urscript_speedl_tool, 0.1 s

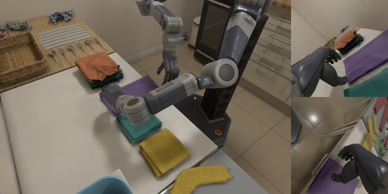R 81 566 680, -45 89 11, 51 35 -79, 58, tips 15 10 124, 21 83 125, 4 83 125, -13 84 122, -28 85 109. L -130 566 535, -29 89 36, 49 46 -74, 58, tips 15 -10 124, 21 -83 126, 4 -84 125, -13 -83 121, -27 -86 109. Base. Camera 1415, 0 71 70, 100 0 0

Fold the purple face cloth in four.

speedl(in_tool([-0.014, -0.049, -0.024, -0.22, 0.02, 0.52]), a=5) # right
rq_move(100) # right
set_thumb([0.000, 0.000, 0.000]) # right
set_index([0.000, 0.000, 0.000]) # right
set_middle([0.000, 0.000, 0.000]) # right
set_ring([0.000, 0.000, 0.000]) # right
set_little([0.000, 0.000, 0.000]) # right
speedl(in_tool([0.039, -0.036, -0.028, 0.03, -0.11, -0.21]), a=5) # left
rq_move(99) # left
set_thumb([0.000, 0.000, 0.000]) # left
set_index([0.000, 0.000, 0.000]) # left
set_middle([0.000, 0.000, 0.000]) # left
set_ring([0.000, 0.000, 0.000]) # left
set_little([0.000, 0.000, 0.000]) # left
set_base([0.000, 0.000, 0.00])
